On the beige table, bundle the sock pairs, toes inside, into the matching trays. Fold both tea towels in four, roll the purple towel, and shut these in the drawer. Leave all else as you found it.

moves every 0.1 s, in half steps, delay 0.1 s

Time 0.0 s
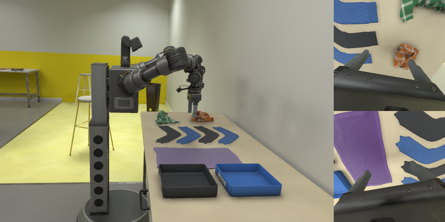C512 R539589634500600500486500599110e512508581 L561587767500600500486500599110e506505794

hold
E490496
E466488
E431475
E399463
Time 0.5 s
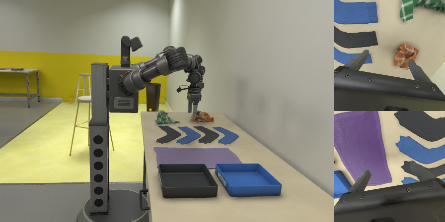C512 R539589634500600500486500599110e512508581 L561587767500600500486500599110e506505794

E378455
E373454
E386459
E416470
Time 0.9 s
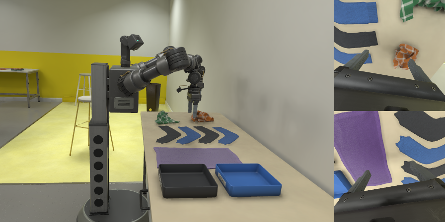C512 R539589634500600500486500599110e512508581 L561587767500600500486500599110e506505794

hold
hold
hold
hold
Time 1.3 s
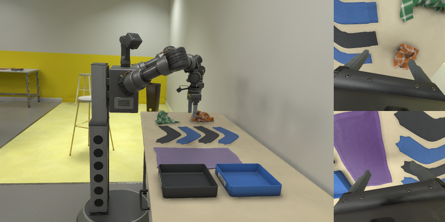C512 R539589634500600500486500599110e512508581 L561587767500600500486500599110e506505794

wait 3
E507502
E528508
E560517
E595526
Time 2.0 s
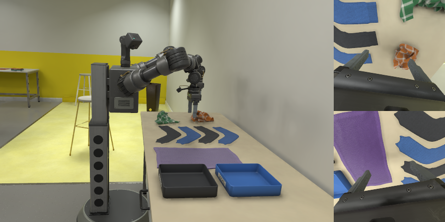C512 R539589634500600500486500599110e512508581 L561587767500600500486500599110e506505794

E620533
E630536
E623534
E599527
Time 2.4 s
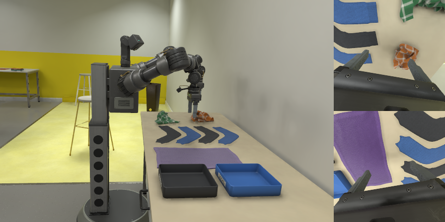C512 R539589634500600500486500599110e512508581 L561587767500600500486500599110e506505794

E564518
hold
hold
hold
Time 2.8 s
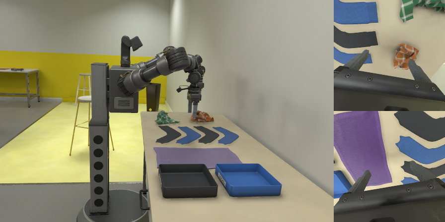C512 R539589634500600500486500599110e512508581 L561587767500600500486500599110e506505794

hold
hold
hold
R513502507500486500500e505490514 L504504496500516500500
R529506514500472500495e510482527 L507508492500532500495
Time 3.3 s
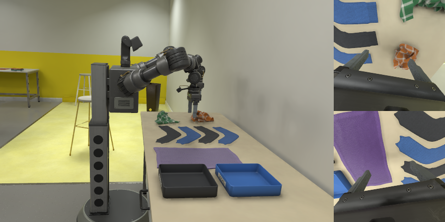C512 R539589634500600500486500599110e512508581 L561587767500600500486500599110e506505794

R538508521500464500500e517484535 L511512491500542500500
R538510521500462500493e520494532 L511512491500542500494
R536510521500462500500 L513512489500542500500
R537510519500462498497 L511512489500540500497
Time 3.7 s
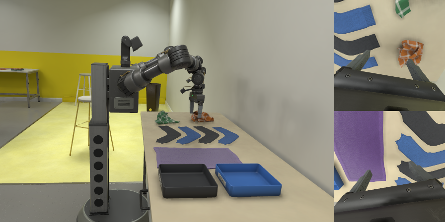C512 R545590638500600500466500594103e514506587 L563589765500600500510500599103e507506791

R535510517500464498500 L511512489500542500500
R535512517500464500500 L513512489500542500500
R535512519500464500500 L515514489500542500500
R535512519500462500495 L515514489500540500495e511514485
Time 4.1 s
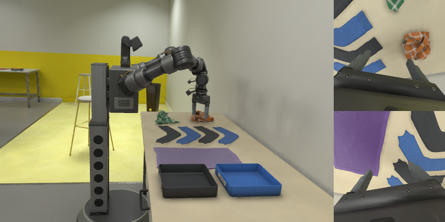C512 R552593641500600500444500583100e519507592 L565592763500600500538500593100e509506788

R535512519500462498500 L513514489500540500500
R533514519500464500500 L513514487500542500500
R533514519500464500500 L515516487500542498500e511518485
R533514517500464500495 L515516487500542498495e515526489
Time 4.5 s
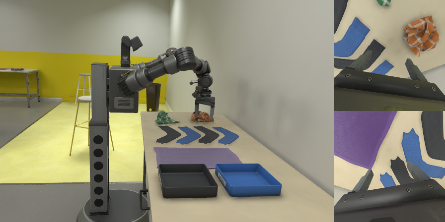C512 R559595645500600500425500566095e522508598 L568594761500600500562500579095e511509784

R533514517500464498500 L515516489500540500500
R531514516500464498500 L515516489500540500500
R529514514500462500500e514502531 L517516487500542500500e512518477
R529516514500462500495e513502533 L517516485500542500495e512520479
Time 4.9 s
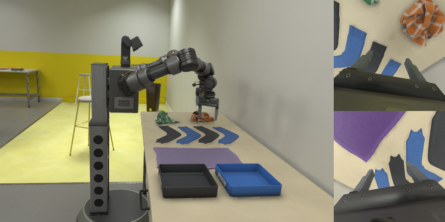C512 R565598648500600500411500545090e526509604 L571598759500600500581500558090e513513781

R531516516500464500500 L515518485500542500500e512522477
R531518516500464498500 L517518487500540500500e512524477
R529516516500464498500e516518525 L517518489504540498500
R529516516500466500495e516522521 L519518489508538495495
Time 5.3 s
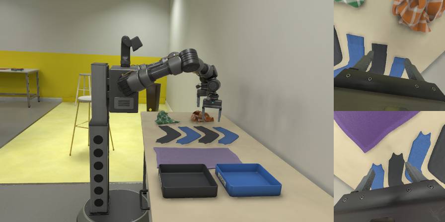C512 R571601651500600500402500521085e528510611 L575601756500600500594500533085e516517776

R527518516500466500500 L521518488513538493500
R527518514500466500500 L521520488512536495500e509522465
R527520514500466500500e514520525 L523520488512536495500e509530467
R529520514500468500496e514528523 L523522488512536495496e510530471
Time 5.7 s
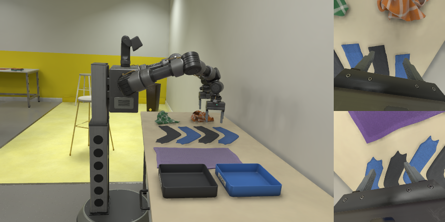C512 R577605654500600500400500498080e532514616 L579605754504600506600496508080e518520770

R527520516500468498500 L523520488513538493500e508520471
R527522514500468498500 L523522486513538493500e506520472
R525522514500466500500e512524529 L523520486513536493500e506524474
R525522514500466500495e514530529 L525522486512536495495e506528474
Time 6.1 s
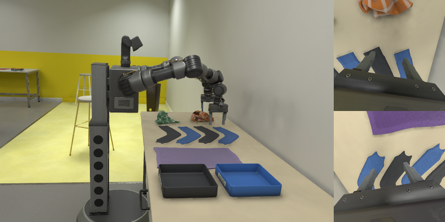C512 R582609657500600500403500476076e534519622 L583609751510599513598493482076e519525764

R525524514500466500500e512528527 L527524486512538495500e506530476
R525526514500466500500e512528529 L527524486512538495500e504532478
R525526514500466500500 L527524484512538495500e504532480
R525524514500466498496 L527524484513536493496e504530480
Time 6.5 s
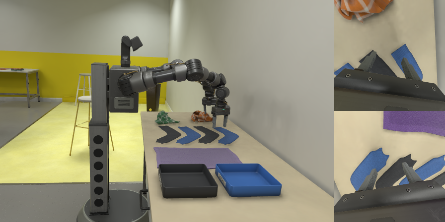C512 R587614660500600500411500454071e537524628 L588614749517597518590492458071e521531759

R525524512500468498500e510532529 L529524484513536493500e501528482
R523526512500468500500e510538531 L529526482511536493500e503532482
R523528512500468500500e509536535 L529524482510538495500e501534482
R523528514500466500495e505534537 L529526482512536495495e503534482
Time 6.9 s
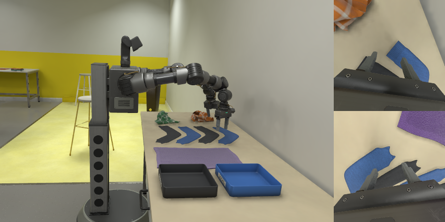C512 R592618662500600500424500436067e539530634 L594618745526595520577493436067e521537755

R523528514500466498500e505536537 L529526484513536493500e500534480
R521528512500466500500e503540540 L529528482513538493500e501536482
R521528512500466500500e505540543 L531526482512538495500e501538482
R519528512500470500500e501538542 L530526480510534495500e500536480
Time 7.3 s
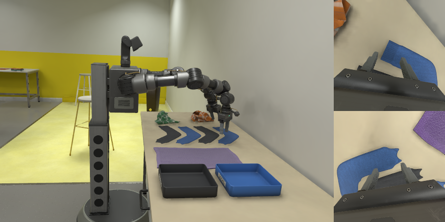C512 R596624665500600500440500420062e540537642 L600624742534592521558497419062e522544751

R513518507500480498500e498526528 L521516488506522496500e499524490
R504508502500492498497e497512510 L508506495502510496497
R500498500500498500497e500498502 L500498500500502498497
R498498500500500500497e498498500 L498498500
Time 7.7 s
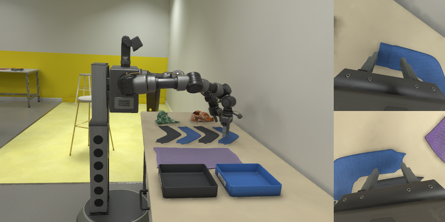C512 R599628666500600500453500412062e540543648 L604627740539590519544500410059e521548749

hold
R502498500
hold
hold
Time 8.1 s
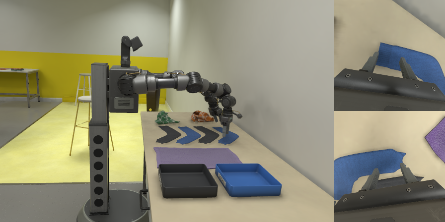C512 R599628666500600500453500412059e539543648 L604627740540590519544500410059e521548749

hold
R500516502 L502516500
R502532502 L506534498
R504542502 L508542497
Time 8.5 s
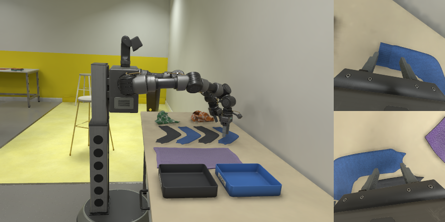C512 R599628666500600500453500412059e540543648 L604628740540590519544500410059e521549749

R504538500 L510538497
R502532500 L506530498
R500524500 L502524498
R500518500 L502516500
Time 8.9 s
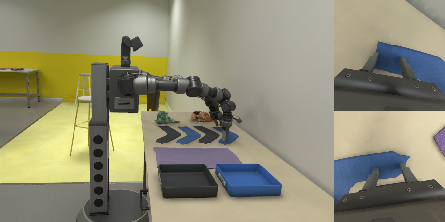C512 R599636667500600500453500412059e539550650 L606635739539590519544500410059e520558743

R500514500 L500512500
R500510500 L500510500
R500510500 L500510500
R500512500 Le498506500
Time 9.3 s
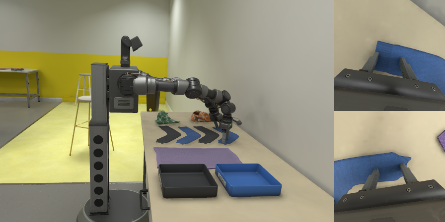C512 R599639666500600500453500412059e539552651 L606638739540590519544500410059e519562741

L500512500e502500504
L500512500500500502500e502498504
Le500502502
R500512500
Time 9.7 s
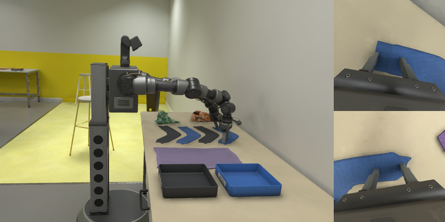C512 R599639666501600500453501412059e539552651 L606638739540590519544500410059e519562740

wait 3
R500510500 L500510500
R500506500500500502494 L500506500500500502494
hold
hold
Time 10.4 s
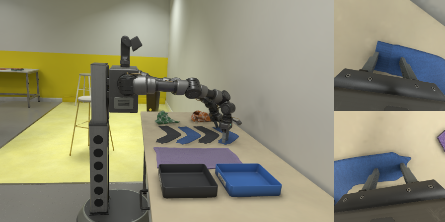C512 R599639667500600500453500412054e539552651 L606638739540590520544500410058e519561740

R500506500
R500506500500500500494 L500506500498500500494
hold
hold
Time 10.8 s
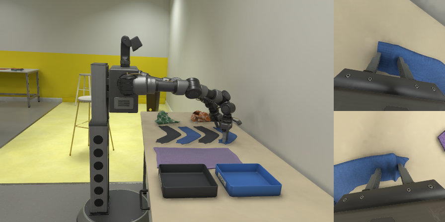C512 R599639667500600500453500412047e539552651 L606638739540590519544500410047e519561741

L500506500500500502500
R500506500500500500494 L500506500500500502494
hold
hold
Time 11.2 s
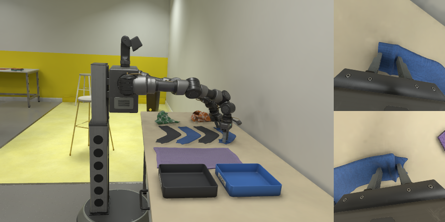C512 R600639667501600500453501412041e539552651 L606638739540590519544500410041e519561740

hold
R500506500500500502494 L500506500500500500494
hold
hold
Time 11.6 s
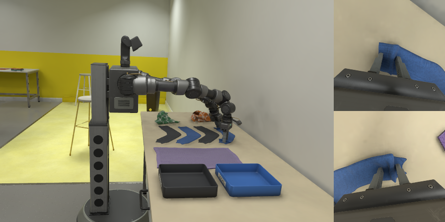C512 R600639667500600500453501412036e539552651 L606638739540590519544500410035e519561741

hold
R500506498500500500494 L500506500500500502494
hold
hold
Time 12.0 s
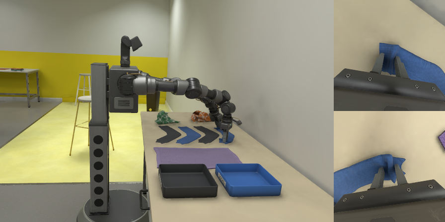C512 R600639667500600501453501412030e539552651 L606638739540590519543500410030e519561740

hold
R500506498498500500494 L500506500500500500494
hold
L500506502
